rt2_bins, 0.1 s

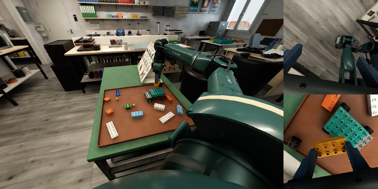R 434 -539 987, -1 -1 -100, -40 92 -1, 57. L 271 331 1023, 1 0 -100, 1 -100 0, 110. Base. Head -44 37. Camera 92 -60 1297, 57 -55 -60, -69 -72 0

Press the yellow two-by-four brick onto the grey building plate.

0 128 142 129 128 128 154 147 128 128 128 128 128 128 0 128 128 128 128 128
